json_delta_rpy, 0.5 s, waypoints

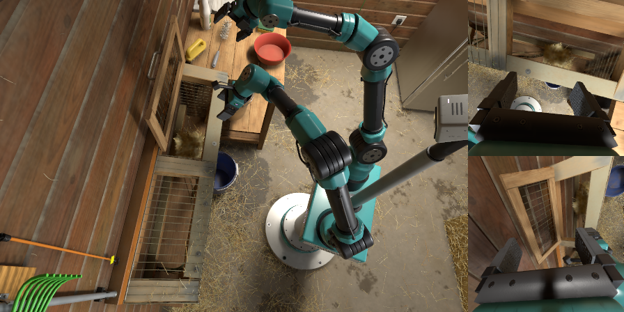R 691 -236 1396, 64 16 -75, -73 -18 -66, 94. L 649 -69 1162, 51 31 -80, 34 -93 -14, 92. Camera 427 527 2135, 10 -39 -92, -94 -34 4

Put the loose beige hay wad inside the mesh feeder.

{"right": {"position": {"x": -0.1, "y": 0.4, "z": 0.5}, "rotation": {"roll": 0.0, "pitch": 0.2, "yaw": 0.1}}, "left": {"position": {"x": -27.7, "y": -5.8, "z": 30.0}, "rotation": {"roll": 0.1, "pitch": 0.4, "yaw": 0.2}}}
